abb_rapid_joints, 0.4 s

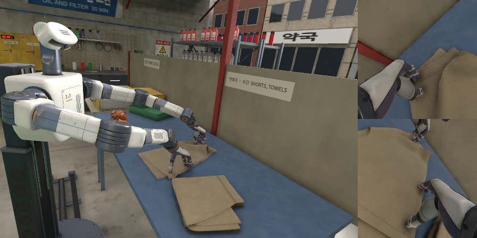R joints 83 13 -106 76 -116 40 -148, 627 50 20, 5 -6 -100, 71 71 -1, 96, tips 15 -10 123, 21 104 125, 4 105 125, -13 105 122, -28 103 103. L joints 76 36 -91 48 -122 49 -127, 757 389 19, 1 0 -100, -90 -43 -1, 24, tips 15 -28 124, 21 -66 125, 4 -66 125, -13 -61 122, -28 -63 109. Torso joints 661. Base. Camera 601 -886 580, 1 95 -30, 100 2 8
T_ROB_R: MoveAbsJ [83.3,13.5,-105.8,76.2,-116.1,39.9,-148.4], vmax, fine, tool0;
T_ROB_R: g_MoveTo 96.0;
T_ROB_R: Set_thumb [15.1,-10.2,123.4];
T_ROB_R: Set_index [21.3,104.0,124.8];
T_ROB_R: Set_middle [4.0,104.6,125.0];
T_ROB_R: Set_ring [-12.6,105.3,121.6];
T_ROB_R: Set_little [-28.0,102.8,103.1];
T_ROB_L: MoveAbsJ [76.1,35.7,-90.9,48.2,-122.4,48.9,-127.0], vmax, fine, tool0;
T_ROB_L: g_MoveTo 23.7;
T_ROB_L: Set_thumb [15.1,-27.6,124.2];
T_ROB_L: Set_index [20.7,-66.3,125.2];
T_ROB_L: Set_middle [3.9,-66.4,125.1];
T_ROB_L: Set_ring [-12.7,-61.4,121.6];
T_ROB_L: Set_little [-27.8,-63.0,109.0];
Set_torso [661.2];
Set_base [0.0,0.0,0.0];

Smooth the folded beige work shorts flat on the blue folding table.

T_ROB_R: MoveAbsJ [83.1,13.4,-105.5,72.5,-114.8,39.7,-149.2], vmax, fine, tool0;
T_ROB_R: Set_thumb [15.1,-10.3,123.4];
T_ROB_R: Set_index [21.2,104.0,125.2];
T_ROB_R: Set_middle [3.9,104.3,125.1];
T_ROB_R: Set_ring [-12.5,105.1,121.7];
T_ROB_R: Set_little [-28.5,103.1,102.5];
T_ROB_L: MoveAbsJ [75.8,35.4,-90.9,47.6,-121.9,48.9,-127.5], vmax, fine, tool0;
T_ROB_L: g_MoveTo 24.6;
T_ROB_L: Set_thumb [14.7,-27.1,124.3];
T_ROB_L: Set_index [20.7,-66.1,125.3];
T_ROB_L: Set_middle [3.9,-66.4,125.5];
T_ROB_L: Set_ring [-12.7,-61.5,121.4];
T_ROB_L: Set_little [-27.7,-62.9,109.0];
